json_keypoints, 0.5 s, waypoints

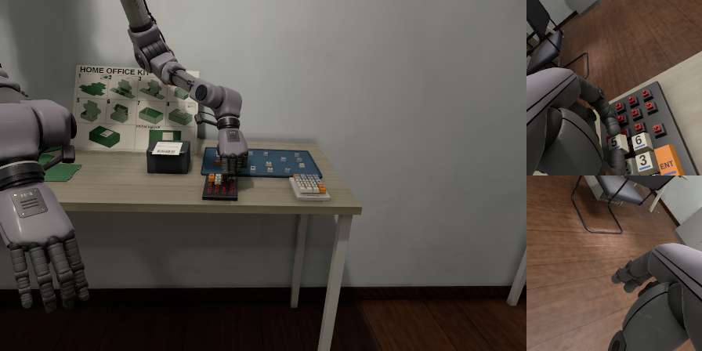R 611 -158 93, 0 0 -100, 100 0 0, 96, tips 15 -12 123, 26 105 124, 5 106 125, -16 106 122, -40 102 103. L 369 361 35, 0 0 -100, -87 49 0, 4, tips 15 -32 109, 22 -58 110, 5 -43 70, -11 -40 63, -27 -38 57. Base. Camera 1139 -298 460, -64 67 -38, 70 71 6
{"right": {"points": [611.0, -158.3, 213.2, 553.0, -158.3, 93.2, 669.0, -158.3, 93.2], "thumb": [15.0, -12.0, 123.1], "index": [25.9, 105.4, 124.4], "middle": [5.0, 106.3, 125.3], "ring": [-16.1, 106.2, 121.7], "little": [-39.7, 102.0, 103.2]}, "left": {"points": [368.6, 360.5, 155.3, 358.5, 366.4, 35.2, 379.1, 355.0, 35.3], "thumb": [15.2, -31.9, 108.6], "index": [21.8, -57.7, 110.0], "middle": [5.0, -43.2, 70.4], "ring": [-11.4, -40.2, 63.1], "little": [-27.2, -37.9, 56.6]}, "base": [0.0, 0.0, 0.000]}

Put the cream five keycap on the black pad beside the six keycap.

{"right": {"points": [610.9, -158.5, 212.7, 552.8, -158.5, 92.7, 668.8, -158.5, 92.7]}, "left": {"points": [368.9, 360.9, 148.5, 359.8, 365.6, 28.5, 377.5, 355.8, 28.5], "thumb": [15.6, -34.2, 107.9], "index": [21.9, -55.5, 109.3], "middle": [5.0, -43.1, 71.1], "ring": [-11.3, -40.2, 63.0], "little": [-27.1, -37.9, 56.5]}, "base": [0.0, 0.1, 0.000]}
